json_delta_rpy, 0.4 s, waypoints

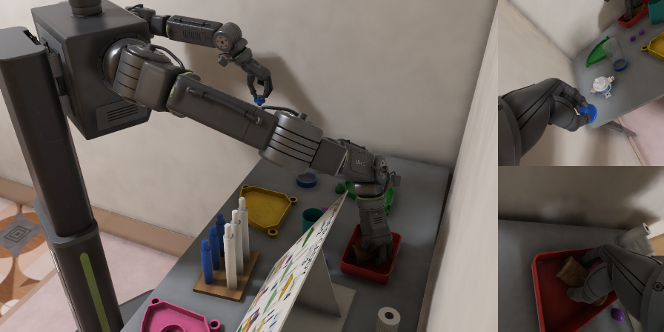R 457 -505 24, 7 20 -98, -34 -92 -21, 37, tips 13 15 104, 20 64 105, 6 64 105, -9 36 47, -18 35 42. L 536 66 182, 0 0 -100, -64 77 0, 8, tips 13 -29 104, 20 -50 105, 6 -49 105, -9 -36 47, -18 -35 43. Base. Camera -228 -1019 810, 46 69 -55, 82 -57 -3

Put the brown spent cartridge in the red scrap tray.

{"right": {"position": {"x": 0.2, "y": 0.2, "z": -0.1}, "grip": 0.70, "thumb": {"thumb_x": 0.0, "thumb_y": -10.4, "thumb_z": 0.1}, "index": {"index_x": 0.1, "index_y": 9.8, "index_z": 0.1}, "middle": {"middle_x": 0.0, "middle_y": 9.8, "middle_z": 0.1}, "ring": {"ring_x": 0.0, "ring_y": -2.2, "ring_z": 5.1}, "little": {"little_x": -0.1, "little_y": -1.0, "little_z": 3.1}}, "left": {"position": {"x": 0.1, "y": -0.1, "z": -0.1}, "grip": 0.00, "thumb": {"thumb_x": 2.6, "thumb_y": -16.3, "thumb_z": -6.4}, "index": {"index_x": -2.3, "index_y": 11.6, "index_z": -4.7}, "middle": {"middle_x": -0.4, "middle_y": 6.2, "middle_z": -2.8}, "ring": {"ring_x": -0.3, "ring_y": 0.6, "ring_z": -0.1}, "little": {"little_x": 0.3, "little_y": 0.0, "little_z": -0.1}}}
